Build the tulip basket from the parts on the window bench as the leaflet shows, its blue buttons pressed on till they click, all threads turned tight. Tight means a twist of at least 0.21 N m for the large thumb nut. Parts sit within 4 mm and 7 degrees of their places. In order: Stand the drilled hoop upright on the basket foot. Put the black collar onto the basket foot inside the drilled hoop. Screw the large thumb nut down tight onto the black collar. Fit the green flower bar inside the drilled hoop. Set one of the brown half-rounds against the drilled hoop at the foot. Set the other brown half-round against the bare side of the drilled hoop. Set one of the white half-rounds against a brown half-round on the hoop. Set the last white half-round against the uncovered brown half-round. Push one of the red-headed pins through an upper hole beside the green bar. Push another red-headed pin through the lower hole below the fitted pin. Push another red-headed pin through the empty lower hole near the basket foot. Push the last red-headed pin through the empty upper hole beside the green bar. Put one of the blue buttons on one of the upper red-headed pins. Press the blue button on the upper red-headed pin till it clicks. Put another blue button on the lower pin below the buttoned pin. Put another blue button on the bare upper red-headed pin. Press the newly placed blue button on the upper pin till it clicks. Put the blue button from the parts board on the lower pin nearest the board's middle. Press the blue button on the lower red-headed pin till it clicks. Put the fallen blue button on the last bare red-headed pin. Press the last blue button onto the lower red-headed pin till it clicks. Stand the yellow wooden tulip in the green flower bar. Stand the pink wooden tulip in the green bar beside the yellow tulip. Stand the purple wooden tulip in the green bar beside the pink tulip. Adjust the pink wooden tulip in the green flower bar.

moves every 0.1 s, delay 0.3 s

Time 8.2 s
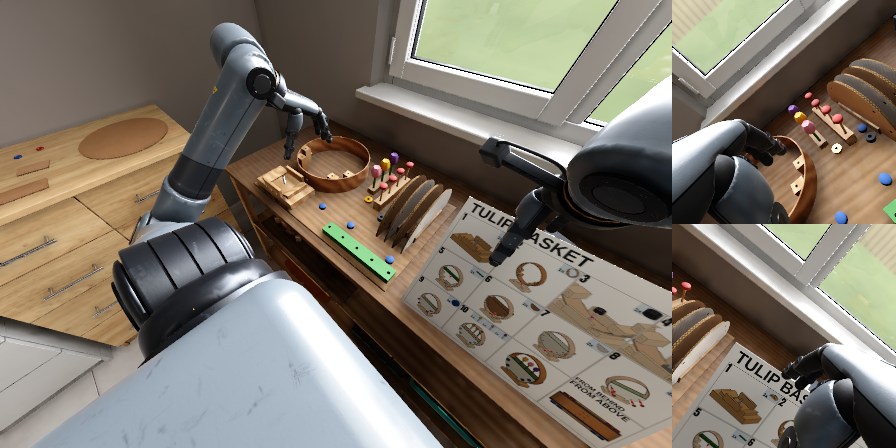C552 R572566299501600500574500567096t517487622i529606624m506607625r482607621e615529219 L486572372500600501426500433096t517513622i529394623m506393625r482393621e420586313 E548551

hold
R500499499 L505495505501501503500
R501498498 L514488512501503508500
R502498498501500500500 L524480518502506513500
R503498498501500501500 L531475520504507517500
R503497498501500501500 L530475518506507516500
R503497497 L524479515505506513500
L514486510503503509500
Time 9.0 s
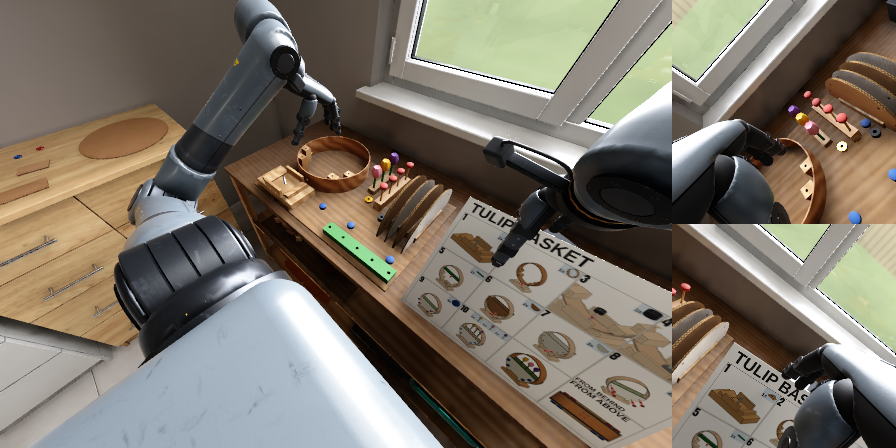C552 R572565298500600501574499567096t517487622i529606624m506607625r482607621e616529218 L495564379482598504422488438096t517513622i529394623m506393625r482393621e423568327 E548551

R499499499 L505494505
hold
hold
hold
B500500499
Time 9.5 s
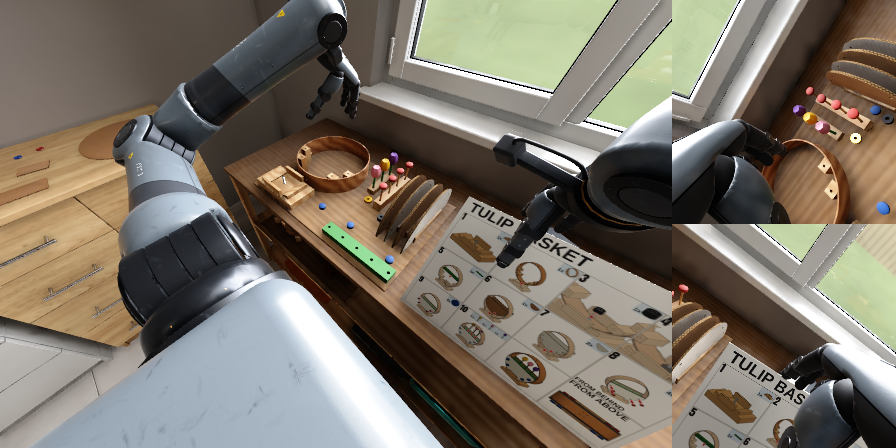C552 R573564298500600501574499567096t517487622i529606624m506607625r482607621e616529217 L501558384468594510421480442096t517513622i529394623m506393625r482393621e427552333 E548551

B500500495
B500500489
B500500482
B500500477
R501500499 L502499499 B500500473
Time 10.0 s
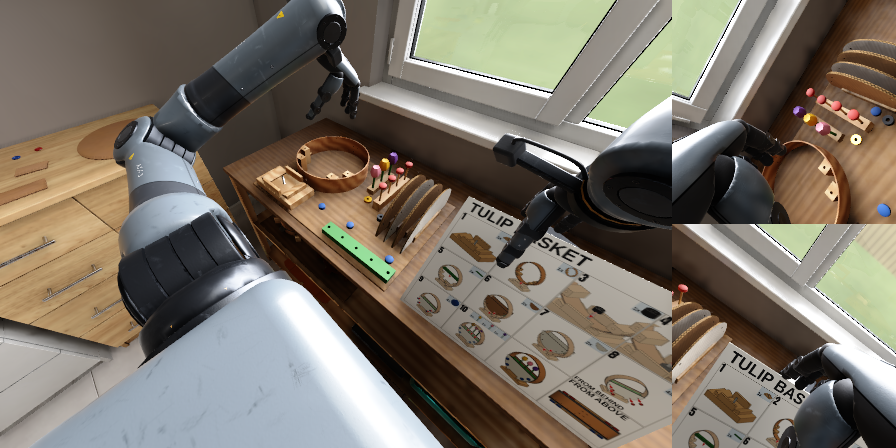C552 R573564298500600501574499567096t517487622i529606624m506607625r482607621e616529217 L501558384469594510421480442096t517513622i529394623m506393625r482393621e427552333 E548551

B500500468
B500500463
B500500459
R501500499 B500500455
L501500499 B500500450
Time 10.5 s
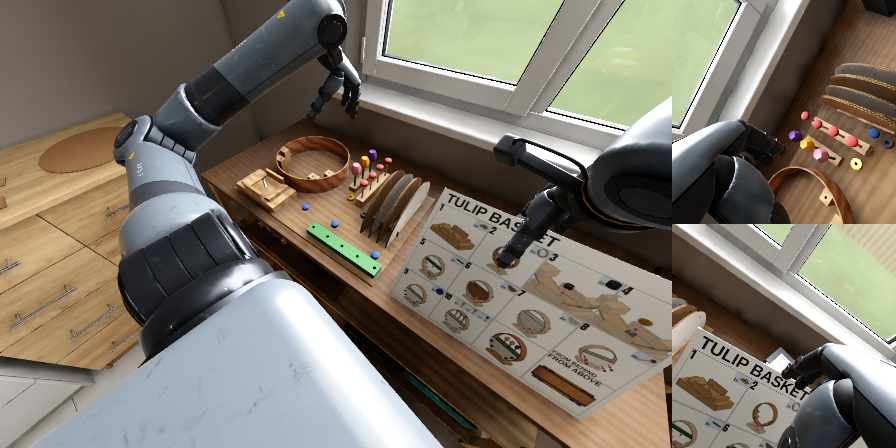C552 R573564298500600501574499567096t517487622i529606624m506607625r482607621e616529216 L502558384469594510421480442096t517513622i529394623m506393625r482393621e427552333 E548551

L501500499501501500500 B500500446
B500500442
L500500500500500500500 B500500438
B500500434
B500500431
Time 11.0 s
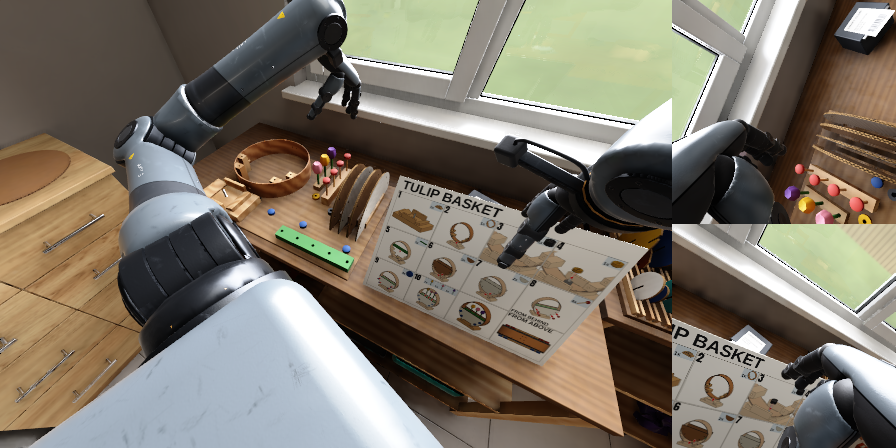C552 R573564297500600501574499567096t517487622i529606624m506607625r482607621e616529216 L502558384469594511421481442096t517513622i529394623m506393625r482393621e427552333 E548551

L501499499 B500500428
B500500425
B500500422
B500500420
B500500418
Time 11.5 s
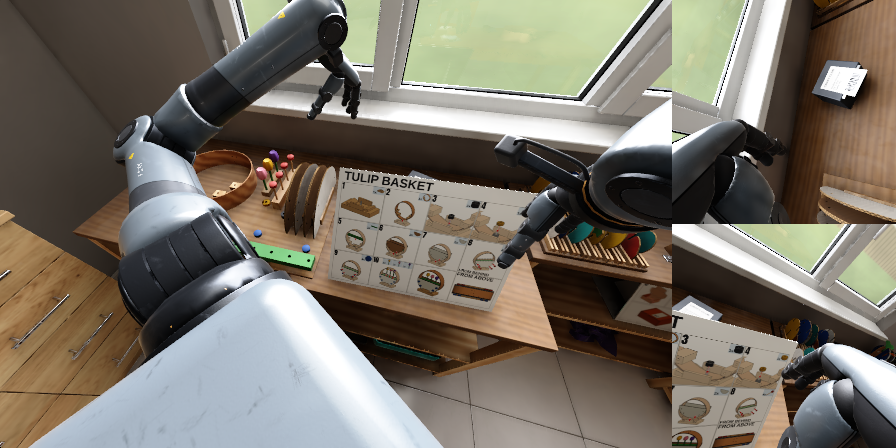C552 R573564297500600501574499567096t517487622i529606624m506607625r482607621e616529216 L502558384469594511421480442096t517513622i529394623m506393625r482393621e427552333 E548551

B500500417
L500500500 B500500415
B500500414
R501500499 B500500413
B500500413
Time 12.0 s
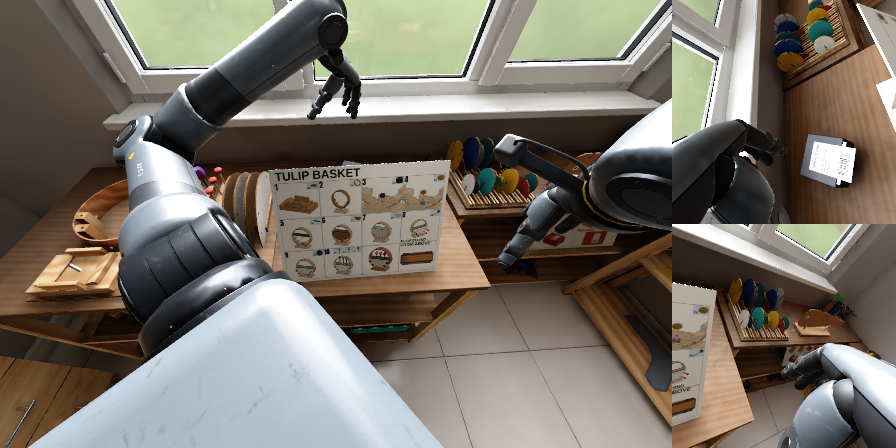C552 R573564297500600501574499567096t517487622i529606624m506607625r482607621e616529216 L502558384469594511421480442096t517513622i529394623m506393625r482393621e427552333 E548551

B500500413
B500500414
B500500414
B500500415
B500500416
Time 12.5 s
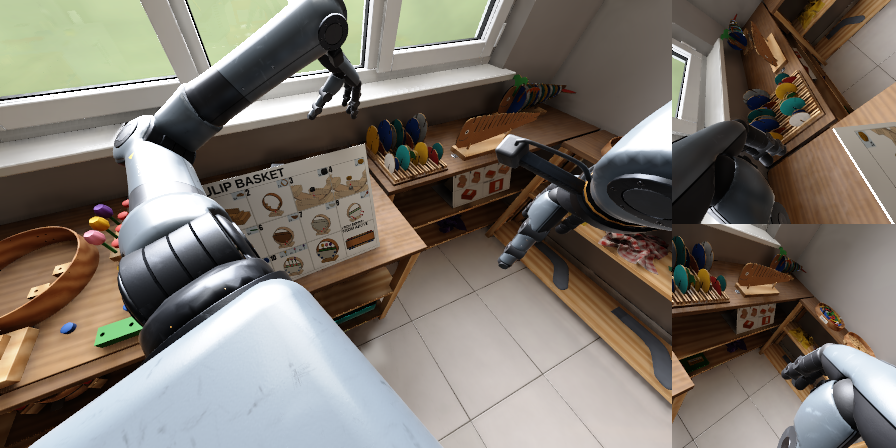C552 R573564297500600501574499567096t517487622i529606624m506607625r482607621e616529216 L502558384469594511421480442096t517513622i529394623m506393625r482393621e427552333 E548551

B500500418
B500500420
B500500423
B500500425
R499499500 B500500428
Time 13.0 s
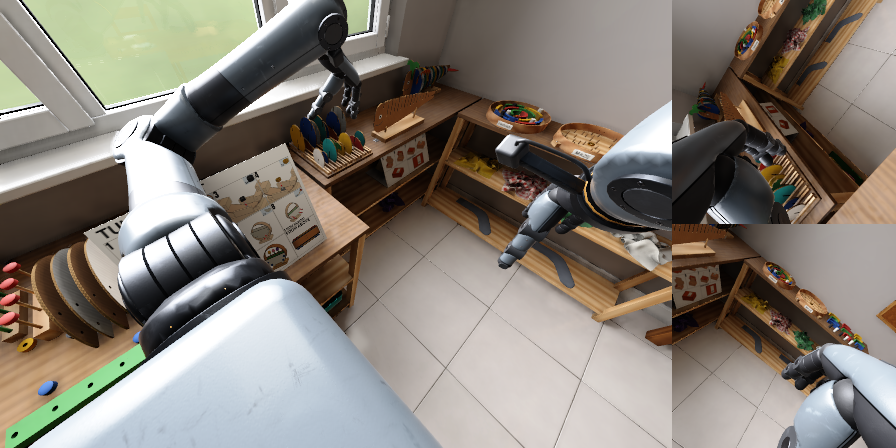C552 R573564297500600501574499567096t517487622i529606624m506607625r482607621e616529216 L502558384469594511421480442096t517513622i529394623m506393625r482393621e427552333 E548551

B500500431
B500500435
B500500439
B500500443
B500500447
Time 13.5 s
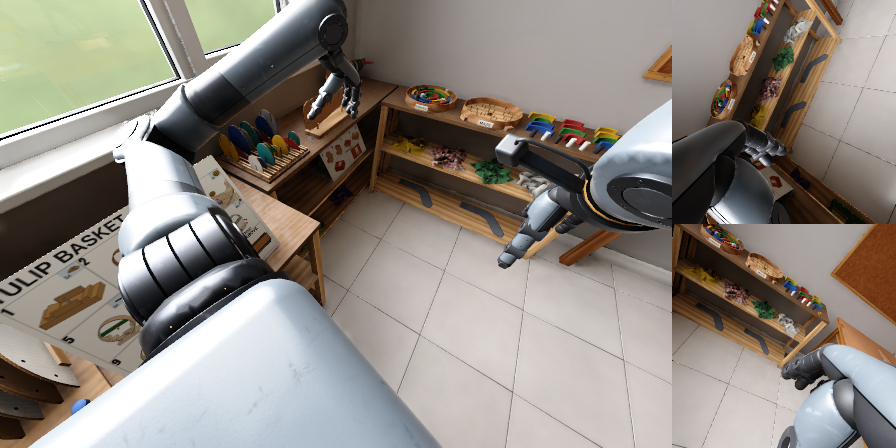C552 R573564297500600501574499567096t517487622i529606624m506607625r482607621e616529216 L502558384469594511421480442096t517513622i529394623m506393625r482393621e427552333 E548551

L499500500 B500500450
B500500455
B500500460
R499500500 B500500465
L499500500 B500500470
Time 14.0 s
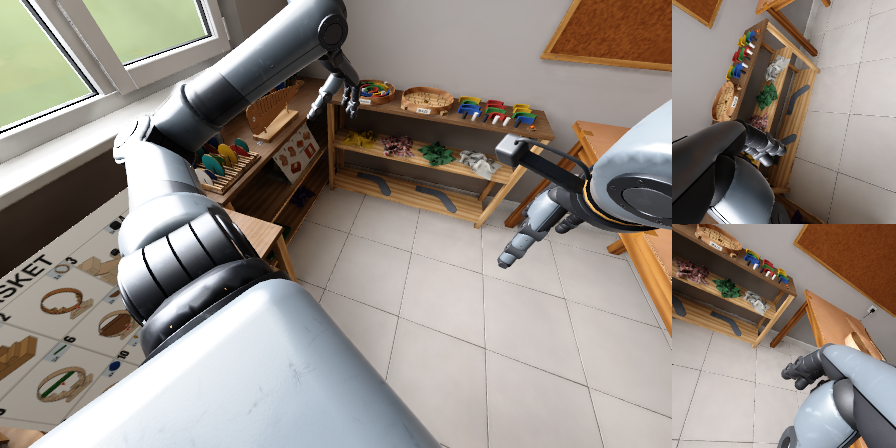C552 R573564297500600501574499567096t517487622i529606624m506607625r482607621e616529216 L502558384469594511421480442096t517513622i529394623m506393625r482393621e427552333 E548551

B500500475
L499499500 B500500480
B500500485
R499500501 L498500500 B500500490
B500500495
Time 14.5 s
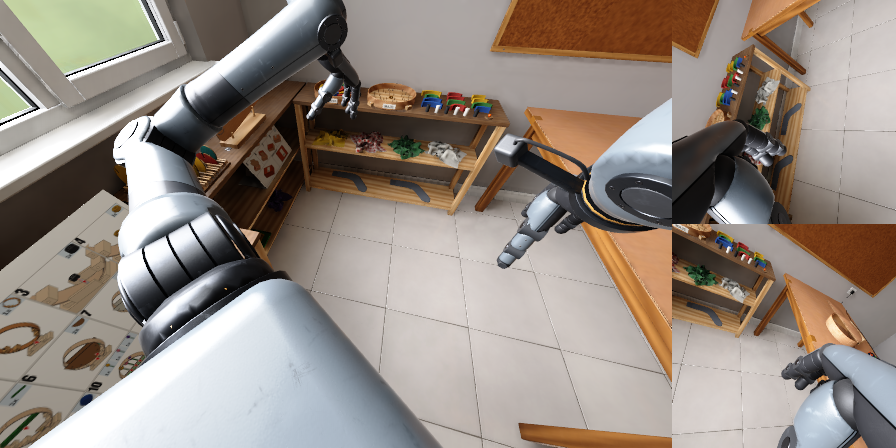C552 R573564297500600501574499567096t517487622i529606624m506607625r482607621e616529216 L502558384469594511421480442096t517513622i529394623m506393625r482393621e427552333 E548551

B499500501
B497500508
L500499499 B494500516
B491500523
L498500499 B488500529
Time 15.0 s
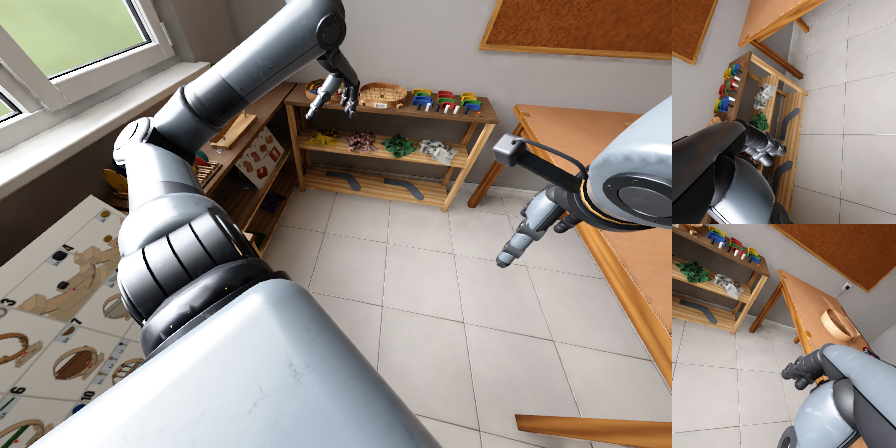C552 R573564298500600501574499567096t517487622i529606624m506607625r482607621e615529216 L501558384469594511421480442096t517513622i529394623m506393625r482393621e426553333 E548551

L498500500 B485499536
B482499542
B480499547
L498499499 B478499551
R499500500 B476499557
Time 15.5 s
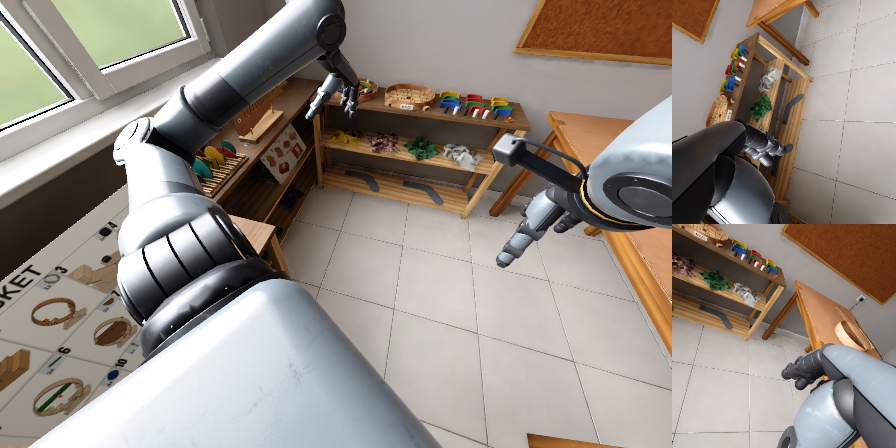C552 R573564298500600501574499567096t517487622i529606624m506607625r482607621e615529216 L501558384469594511421480442096t517513622i529394623m506393625r482393621e426553333 E548551

B474498562
L499500499500499500500 B472498567
B470498570
R499499499 B468498573
L500499499 B467497577
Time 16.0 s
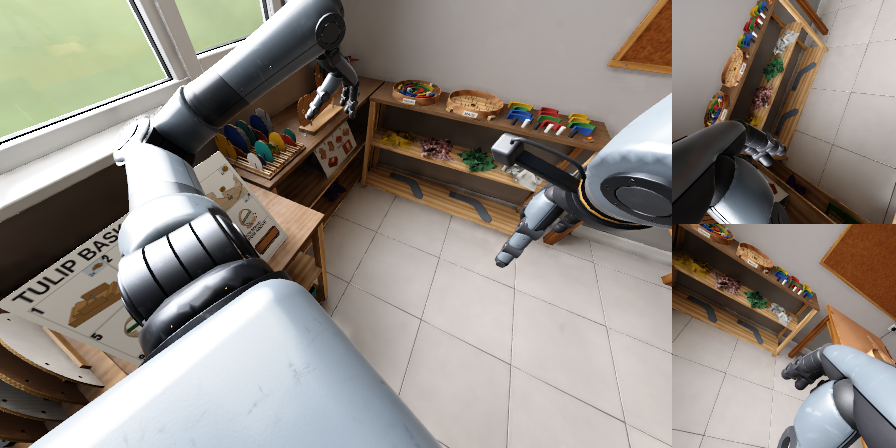C552 R573564298500600501574499567096t517487622i529606624m506607625r482607621e616529217 L501558384469594511421480442096t517513622i529394623m506393625r482393621e426553333 E548551

L499499499 B466497580
B466497580
B465497580
B464497583
B464497583
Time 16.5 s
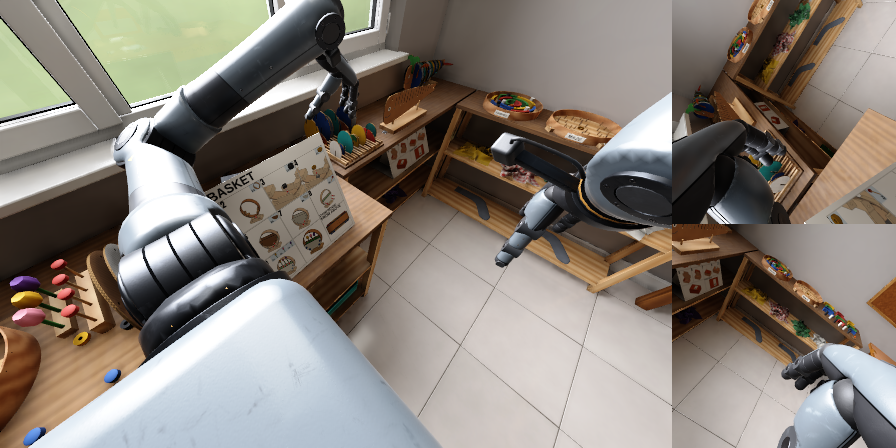C552 R573564298500600501574499567096t517487622i529606624m506607625r482607621e616528217 L501558384469594510421480441096t517513622i529394623m506393625r482393621e427553333 E548551

R500499499501499500500 B465497583
B465497582
B466497580
B467497577
B468497575
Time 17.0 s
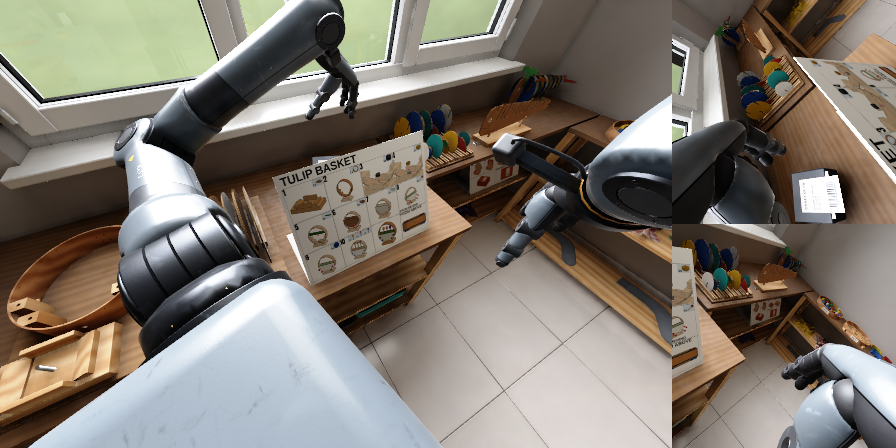C552 R573564298500600502573499568096t517487622i529606623m506607625r482607621e616529216 L501558384469594510421480441096t517513622i529394623m506393625r482393621e426553333 E548551

B469497572
B470497568
B472498564
B474498559
L502500499 B476498555
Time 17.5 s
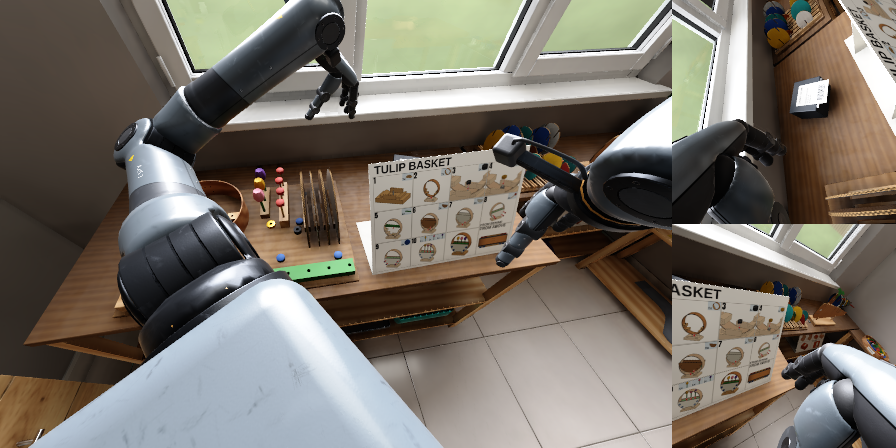C552 R573564298500600502573499568096t517487622i529606624m506607625r482607621e616529216 L501558384469594511421480441096t517513622i529394623m506393625r482393621e427553333 E548551

B479498550
B481498544
B483498539
L502499500 B486499533
R501500499500501500500 B489499526
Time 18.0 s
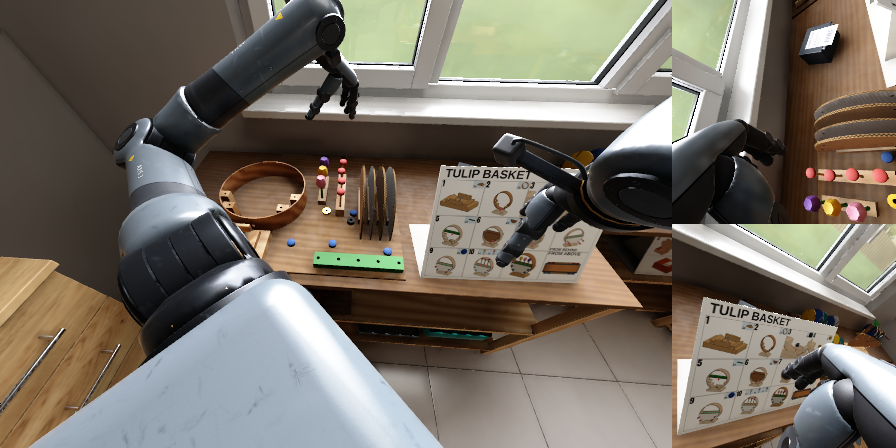C552 R573564298500600502573499568096t517487622i529606624m506607625r482607621e616529217 L501558384469594511421481441096t517513622i529394623m506393625r482393621e427553333 E548551

B492499520
B495499515
R501500500 L502500500500501500500 B497499508
hold
L501500500
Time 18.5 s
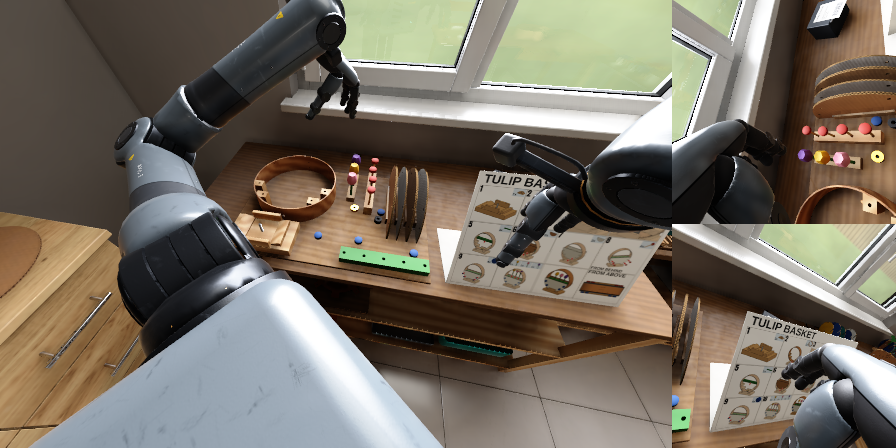C552 R573564298500600502574499567096t517487622i529606624m506607625r482607621e616529217 L501558384469594511421481441096t517513622i529394623m506393625r482393621e427553333 E548551

hold
hold
hold
hold
hold
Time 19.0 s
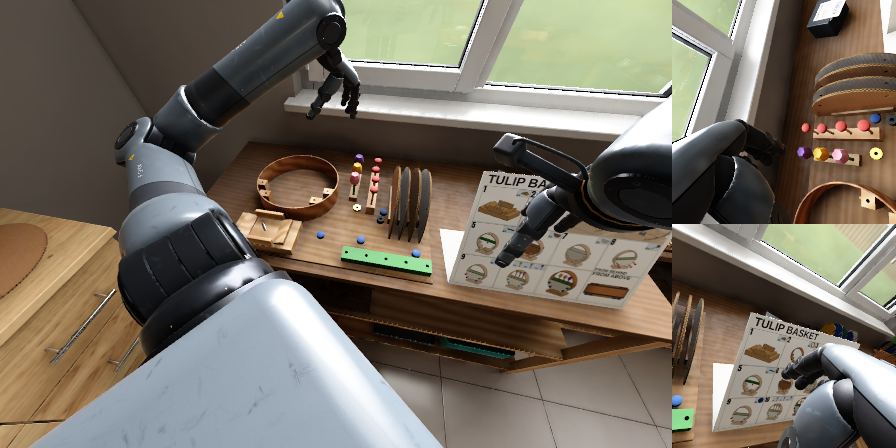C552 R573564298500600502574499567096t517487622i529606624m506607625r482607621e616529216 L501558384469594511421481442096t517513622i529394623m506393625r482393621e426553333 E548551

hold
L500501501m500501500r500501500 B500500500
L497507506500498499500t500495502i499506501m500506500r501506500
L494514512500495498500t500489502i499511501m500512500r501512500
L491520518500493497500i499512501m500512500r501512500
L490524522500492496500t500489500i499512500m500512500r501512500
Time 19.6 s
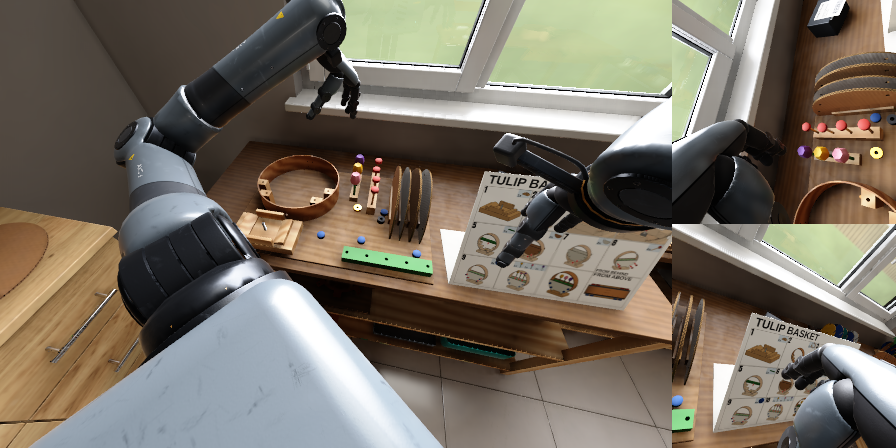C552 R573564298500600502574499567096t517487622i529606624m506607625r482607621e616529217 L501558385469594511421481442096t517512622i529394624m506394625r482394621e426553333 E548551

L488528524501490495500t500490500i499512500m500512500r501512500
L487530526501488495500t500490500i499511500m500512500r501512500
L487531526501486494500t500489500i499511500m500512500r501512500
L487531526501485493500t500490500i499511500m500512500r501511500
L486532526502485493500t500491500i500505500m500505500r500505500
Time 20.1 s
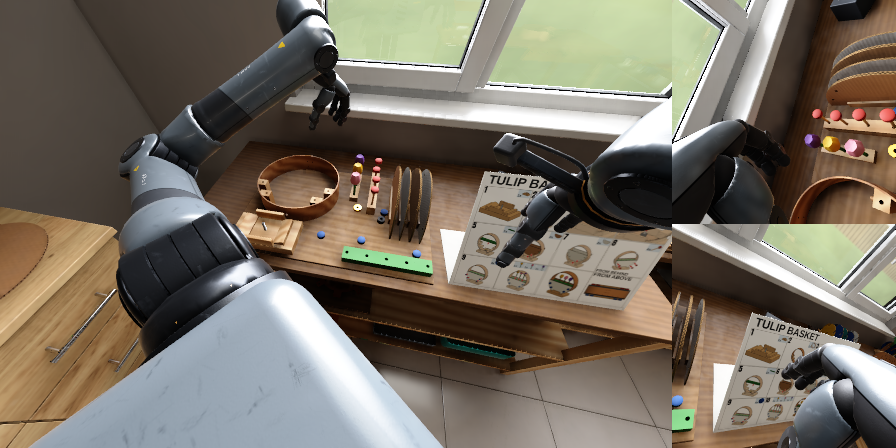C552 R573564298500600502574499567096t517487622i529606624m506607625r482607621e616529216 L496571396475597506430486430065t517496624i527415625m506413625r484414621e425562330 E548551

L486532526502485493500t500501500m500501500r500504500
L486531526501485493500t500491499i499507499m500504499
L487530526501486494500t500499500i500502500m500503500
L488530527501487495500t500495500m500502500
L488530528501488495500t501487498i500506499m500504500
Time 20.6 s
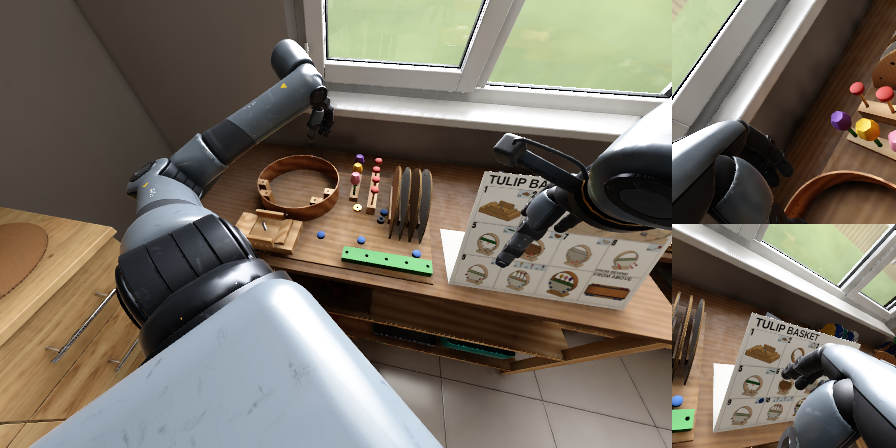C552 R573564298500600502574499567096t517487622i529606624m506607625r482607621e616529216 L490588410487599502451495413044t517485624i526425625m506424625r485426621e425571327 E548551

L488529528501489495500t500498500i500499500m500499500
L488528528501491496500i500498500m500499500
L490526526500493497500
L492523522500494498500
L494519516
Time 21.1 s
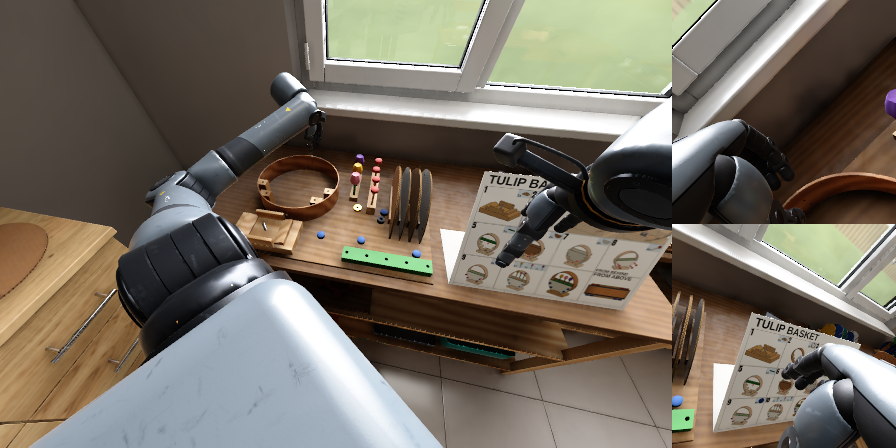C552 R573564298500600502574499567096t517487622i529606624m506607625r482607621e616529216 L483605426497600500473499404030t517475623i526430624m506428624r485427621e430577329 E548551

L496516510501498499500e505501503
L498508505
hold
hold
L500500500
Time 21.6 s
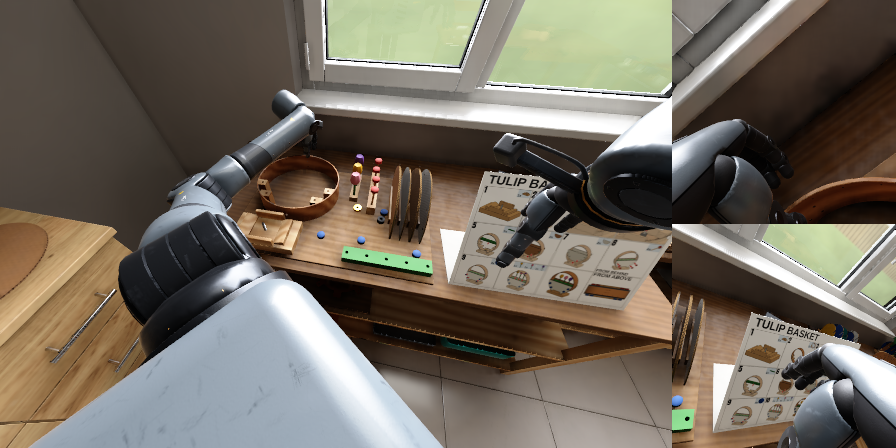C552 R573564298500600502574499567096t517487622i529606623m506607625r482607621e616529216 L480616435500600500480500402035t517479624i526427625m506427624r485427621e434578331 E548551

hold
hold
hold
L502509499
L503518498
L502520499
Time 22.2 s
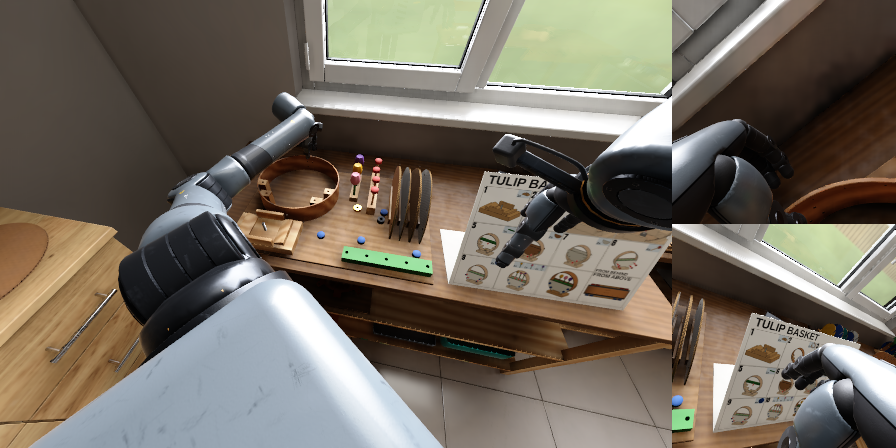C552 R573564298500600502574499567096t517487622i529606624m506607625r482607621e616529216 L480616436500600500480500402035t517479624i526427625m506427624r485427621e434578331 E548551

L501519499
L501517499
L500515499
L500509500
hold
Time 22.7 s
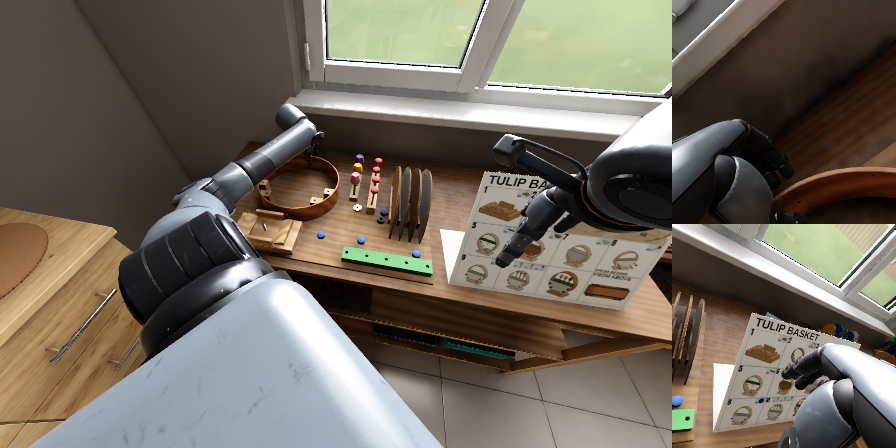C552 R573564298500600502574499567096t517487622i529606623m506607625r482607621e616529216 L481625435500600500480500402035t517479624i526427625m506427624r485427621e436582330 E548551

hold
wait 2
Lt500497500i500503500m500503500r500503500
Lt500494500i500505500m500505500r500505500
Lr500505500
Lt500495500i500505500m500505500r500505500
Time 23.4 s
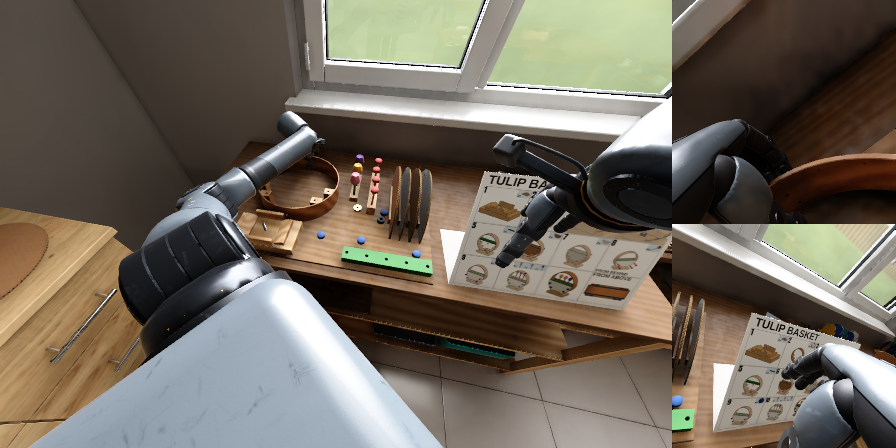C552 R573564298500600502574499567096t517487622i529606623m506607625r482607621e616529216 L481628435500600500480500402034t517479624i526428625m506428624r485427621e436583329 E548551

Lt500496500i500505500m500505500r500505500
Lt500496500i500505500m500505500r500505500
Lt500496500i500505500m500505500r500505500
Lt500495500i500505500m500505500r500505500
Lt500495500i500505500m500505500r500505500
